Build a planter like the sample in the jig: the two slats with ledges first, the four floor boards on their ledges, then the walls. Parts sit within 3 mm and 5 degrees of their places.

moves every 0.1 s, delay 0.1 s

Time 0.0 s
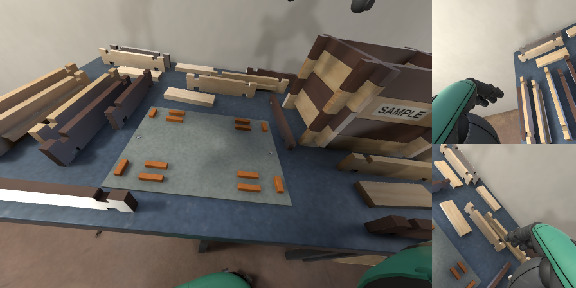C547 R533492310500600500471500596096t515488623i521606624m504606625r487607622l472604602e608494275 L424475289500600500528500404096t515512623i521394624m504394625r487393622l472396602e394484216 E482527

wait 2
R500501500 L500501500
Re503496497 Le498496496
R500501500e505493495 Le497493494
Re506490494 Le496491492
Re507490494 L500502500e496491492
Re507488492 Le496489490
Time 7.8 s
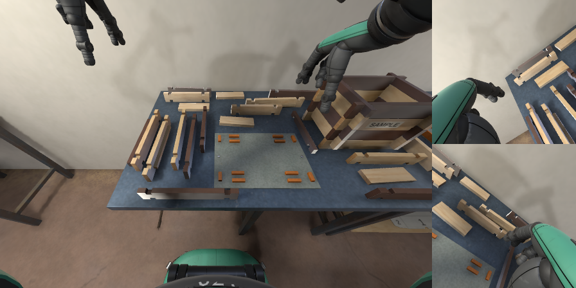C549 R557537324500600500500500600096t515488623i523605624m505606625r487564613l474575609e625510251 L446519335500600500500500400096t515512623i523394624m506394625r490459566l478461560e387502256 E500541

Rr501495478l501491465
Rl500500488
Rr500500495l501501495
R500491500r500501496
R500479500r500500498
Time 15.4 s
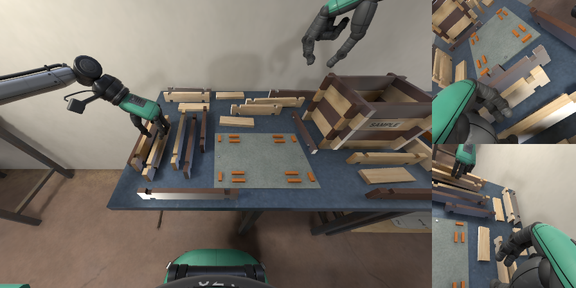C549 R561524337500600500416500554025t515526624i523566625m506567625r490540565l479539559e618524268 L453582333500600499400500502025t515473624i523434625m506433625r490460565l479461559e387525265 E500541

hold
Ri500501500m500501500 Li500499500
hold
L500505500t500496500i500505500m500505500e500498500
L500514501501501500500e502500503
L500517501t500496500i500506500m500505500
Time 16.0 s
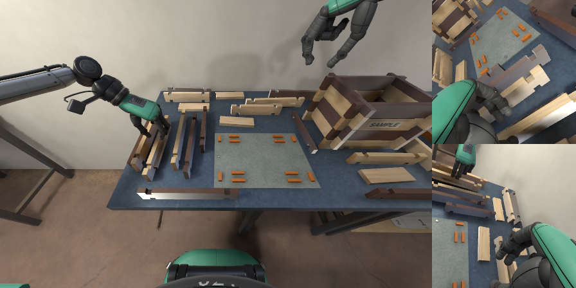C549 R561524337500600500416500554028t515526624i524568625m506568625r490540566l479539560e618524268 L453582333500600500400500502026t515474624i524433626m506433625r490460566l478461560e387525265 E500541

L500514501t500497500i500506500m500505500
L500510500t500497500i500506500m500505500
L500505500t500497501i500506500m500505500
L500502500t500497501m500504500
Lt500497499i500503499m500502499
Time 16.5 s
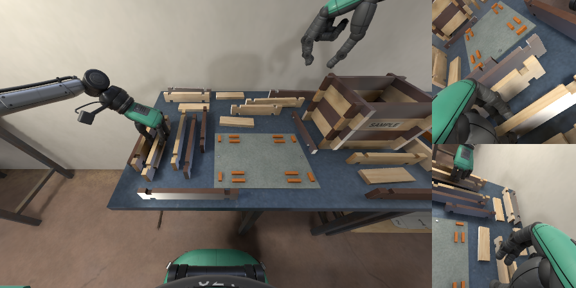C549 R561524337500600500416500554028t515526624i524568625m506569625r490540566l479539560e618524268 L453589334500600500400500503012t515469624i524442626m506441626r490460566l478461560e388527266 E500541

Lt501488495i499506497m500505497r500500498l501500498
Lt502480492i498509496m500508495r500500497
Lt502479492i498510496m500509496r500500497l501500497
Lr500500497
L500499499t502479493i497511496m499510496r500500497l501500497
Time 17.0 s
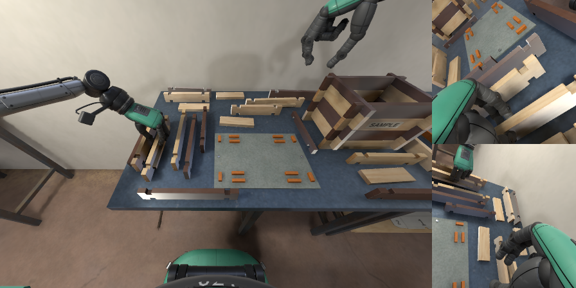C549 R561524337500600500416500554028t515526624i524568625m506569625r490540566l479539560e618524268 L453589334500600500400500503009t515467624i524443625m506443625r490460564l479461557e388527266 E500541

Li497511496l501501498
Lm499510495
hold
hold
hold
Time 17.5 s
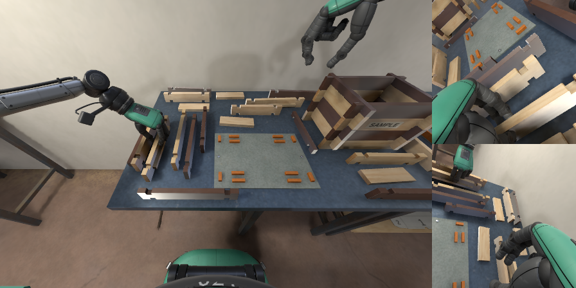C549 R561524337500600500416500554028t515526624i524568625m506569625r490540566l479539560e618524268 L453589334500600501400500503009t515467624i523443625m506443625r490460561l480462555e387527266 E500541

hold
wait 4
L500493500
L500485500
L501475500500499500500
L503469498500498500500
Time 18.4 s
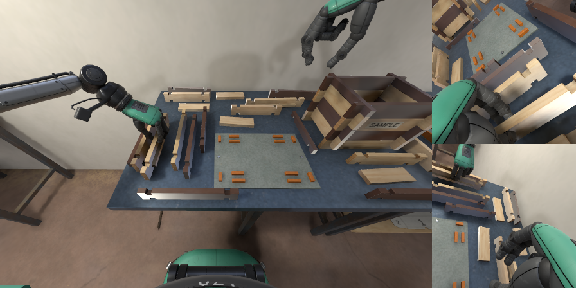C549 R561524337500600500416500554028t515526624i524568625m506569625r490540566l479539560e618524268 L453585334500600501400500502009t515467624i523443625m506443625r490460561l480462555e387526266 E500541

L511467496500494500500
L521471492500489500500
L536482488500483500500e499487497
L547493485500477499500
L553499482500473499500
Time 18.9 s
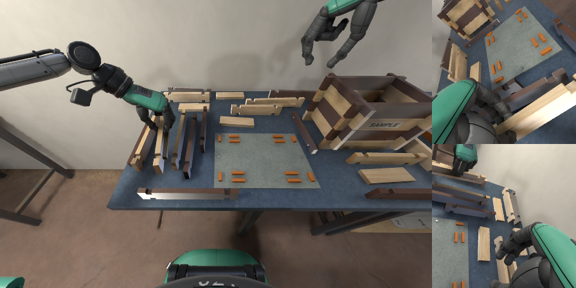C549 R561524337500600500416500554028t515526624i524568625m506569625r490540566l479539560e618524268 L464572330499600501402499482009t515467624i523443625m506443625r490460561l480462555e386521264 E500541

L556499480500472499500
L555499480501472498500
L553500481501473498500
L554500482501473499500e533491533
L556499481501471499500e545492540
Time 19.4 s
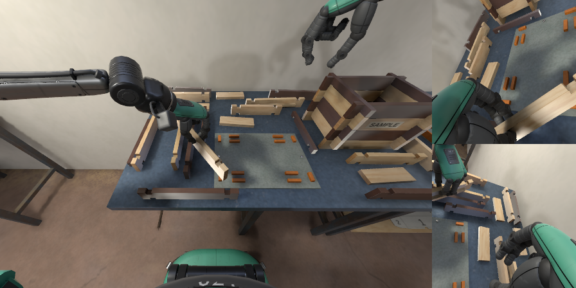C549 R561524337501600501416500554028t515526624i524568625m506569625r490540566l479539560e618524268 L493572320500600502422501437009t515467624i523443625m506443625r490460561l480462555e393514272 E500541

L557500481501470499500e558488542
L557498481501470499500e569484539
L557502481501470499500e579490534
L557504481501471499500e586495525
L553511482501473499500e585502515
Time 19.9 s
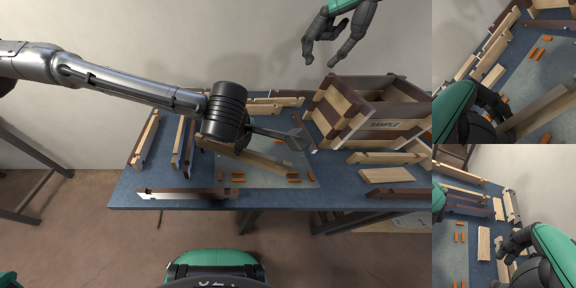C549 R561524337501600500416500554028t515526624i524568625m506569625r490540566l479539560e618524268 L523573310500600503466503406009t515467624i523443625m506443625r490460561l480462555e425508292 E500541

L546518484501476499500
L533522487501483500500e557520502
L521521492501489500500e535524501
L510514496e516520501
R499500500
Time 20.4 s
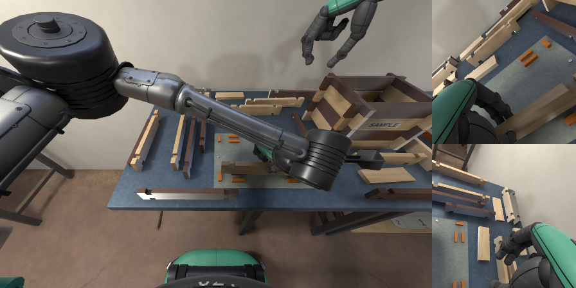C549 R561524337500600501416500554028t515526624i524568625m506569625r490540566l479539560e618523268 L542583304499600505499505400009t515467624i523443625m506443625r490460561l480462555e459515297 E500541

L500499500500500499500
hold
L500500499500500500500
L500501499500500501500
L499503499500500502500e501508501
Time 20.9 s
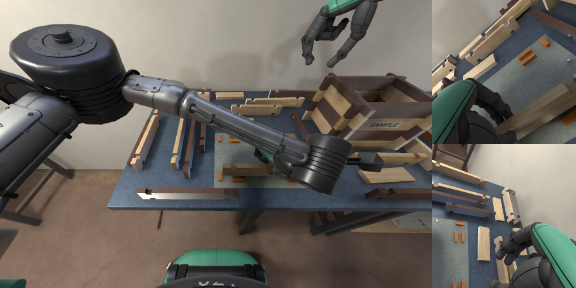C549 R561524337500600500416500554028t515526624i524568625m506569625r490540566l479539560e618524268 L542583304499600505499505400009t515467624i523443625m506443625r490460561l480462555e460517297 E500541

L499504499e501511501
L500505499e500512501
L501504500e500512501
L502504499e500513501
L501504500500500499500e499512501
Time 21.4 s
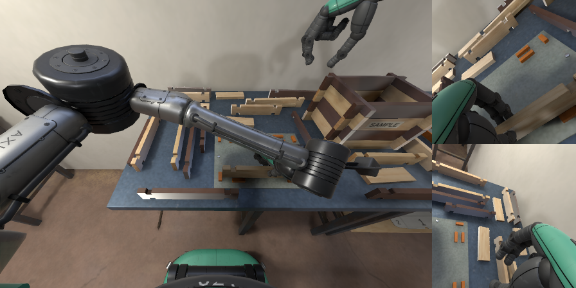C549 R561524337500600500416500554028t515526624i524568625m506569625r490540566l479539560e618523268 L542586303498600505499505400009t515467624i523443625m506443625r490460561l480462555e461522297 E500541

L500504500e497511501
L499505499500500498500e495513501
L499504499500500498500e495512500
Le496508500
hold
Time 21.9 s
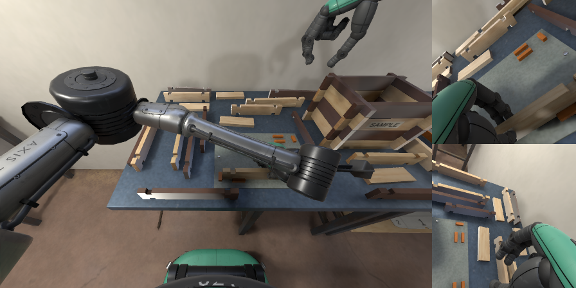C549 R561524337500600500416500554028t515526624i524568625m506569625r490540566l479539560e618524268 L542588303500600504499504400009t515467624i523443625m506443625r490460561l480462555e459529298 E500541

hold
L499500500
Lt502482494i498510497m499508496l500501500
Lt501492498i499504499m500504499l500501500
L500499500t500501500i500499500m500499500l500499500e499506500
Lt500501500l500499500e499507500
Lt500501500i500498500m500498500
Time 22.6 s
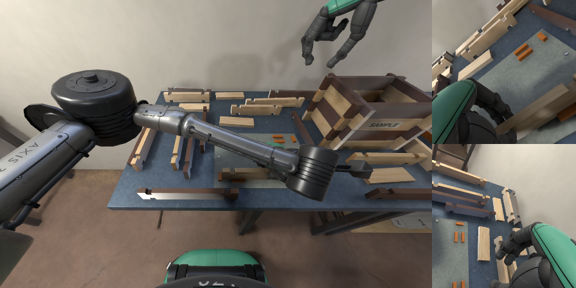C549 R561524337500600500416500554028t515526624i524568625m506569625r490540566l479539560e618524268 L542588303500600504499504400011t515469624i523442626m506442625r490460561l479462555e459532298 E500541

L500499500t500502500i500498500m500498500
R500501500 L500498500t500504500i500495500m500495500e499506500
R501515506499503500500 L500493500t500509500i500489500m500489500r500500502l501500502e499505500
R503533514499507500500 L500488500t500514500i500485500m500485500r500499503
R506543530500514500500 L500480500t500517500i500482500m500482500r500499503
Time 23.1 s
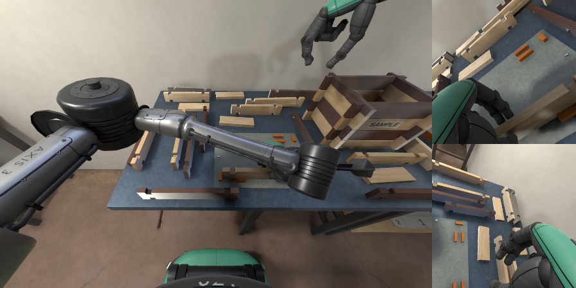C549 R561526338500600500417500555028t515526624i524568625m506569625r490540566l479539560e618524268 L542586303500600504499504400022t515473624i523436626m506436625r490460561l479462555e458533298 E500541

R509545545501521500500 L500474500t500518500i500482500m500482500r500500502l500500502e499484501
R510545556501526499500 L496480504t500518500i500482500m500482500r500500502e495483501
R511545562501529499500 L491492511t500517500i500483500m500483500r500500502e490491501
R511544565501530499500 L483500523t500510500i500489499r500500502l500499501e478497502
R511545565501530499500 L474501535499500500500e467499502
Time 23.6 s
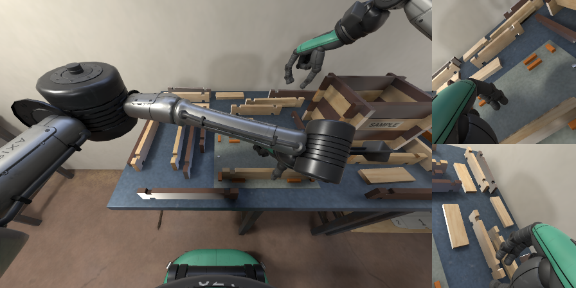C549 R566550363500600499444501583028t515526624i524568625m506569625r490540566l479539560e614531273 L540578306500600505499505400078t515500625i523407626m506408626r490459565l479462558e456527298 E500541

R511547563502529499500 L467501544l500499501e460499501
R510550558502527498500 L463500549
R508547543502521498500 L462500551
R505538528502514499500 L462500551499499500500
R503523514502507499500 L462501549
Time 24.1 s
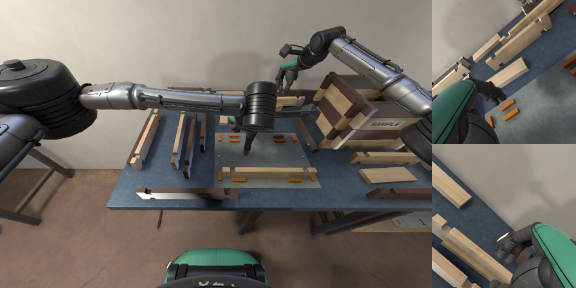C550 R571575392500600498489502599028t515526624i524568625m506569625r490540566l479539560e596536288 L523578328500600503499503400087t515505625i523402625m506402626r490460566l479461559e437527297 E500541

R501508505 L462501549
L462501550500500500500
L462501551
L462501551500500500500
L462501551e493500497
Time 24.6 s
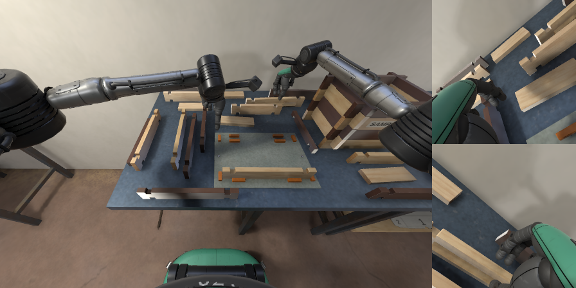C549 R572581397501600499495501600028t515526624i524568625m506569625r490540566l479539560e592538290 L503579356500600501500501400087t515505625i523402625m506402626r490460566l479461559e424529294 E500541

L462501550500499500500e499499499
L462501550500499500500e505500502
L466505545
L472509539500500500500
L481516527
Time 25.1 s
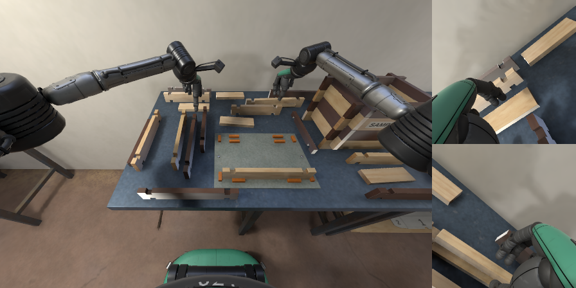C549 R572582397501600499495501600028t515526624i524568625m506569625r490540566l479539560e592538290 L483580382500600500500500400088t515505625i523402625m506402626r490460566l479461559e424530294 E500541

L490522515
L497518506
hold
hold
hold
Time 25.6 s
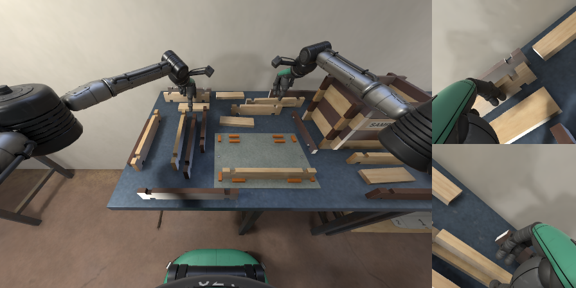C549 R572582397501600499495501600028t515526624i524568625m506569625r490540566l479539560e592538290 L477588390500600500500500400088t515505625i523402625m506402626r490460566l479461559e428534295 E500541

hold
hold
R498507502501501501500t500504500i500495500m500495500
R496513504501501502500t500505500
R497514503501500502500i500495500m500495500
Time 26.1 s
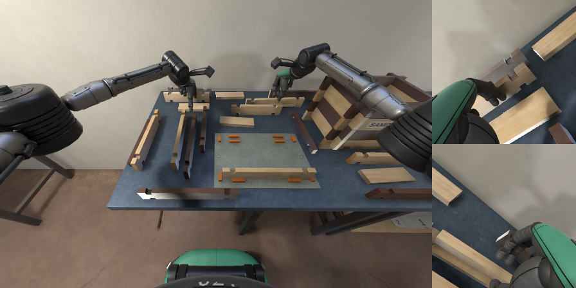C549 R571584397500600500496500600024t515527624i524566626m506566625r490540566l479539560e591538290 L477588390500600500500500400088t515505625i523402625m506402626r490460566l479461559e428534295 E500541

R499509502501500501500t500504500i500494500m500495500
R500507500t500504500i500495500m500495500
R500504499t500504500i500494500m500495500
Rt500504500m500495500
Rt500504499i499497499m500498499
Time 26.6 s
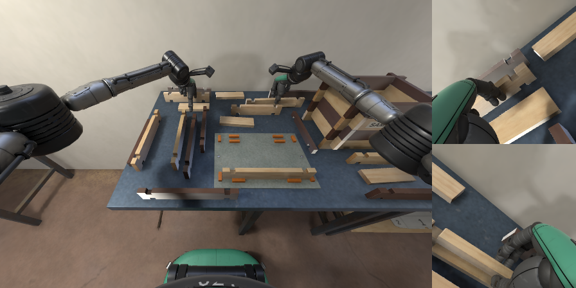C549 R571588398498600501496499600012t515532625i524559626m506559626r490540566l479539560e590541290 L477588390500600500500500400088t515505625i523402625m506402626r490460566l479461559e428534295 E500541

Rt501513495i499494497m500495497r500500497l500500498
Rt502522492i498491496m500492495l501500497
Rt502522492i498490496m499491495r500500497
Ri498489496m499490495r500500497l501501497
Rt502521492r500500497
Rr500500497l500500498
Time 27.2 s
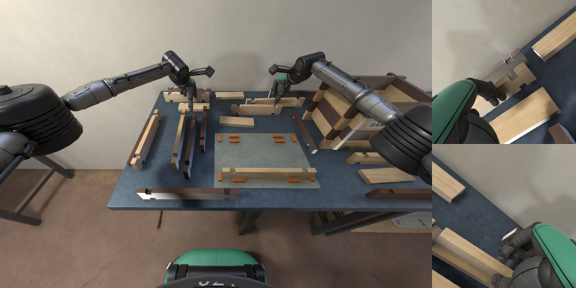C549 R571588398498600501496499600009t515535624i523558625m506558625r490540563l479539556e590541290 L477588390500600500500500400088t515505625i523402625m506402626r490460566l479461559e428534295 E500541

Rr500500497l500500498
R499498500
Rr500501497l500501498
hold
hold
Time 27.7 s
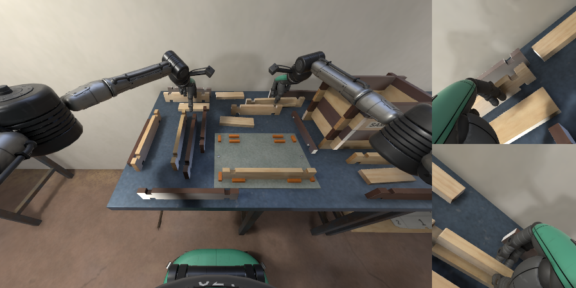C549 R570588398498600501496499600009t515535624i524558625m506558625r490540558l479540553e590540290 L477588390500600500500500400088t515505625i523402625m506402626r490460566l479461559e428534295 E500541

Rl501498501
hold
hold
Rl501499501
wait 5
R500493500
R500485500
R499476499
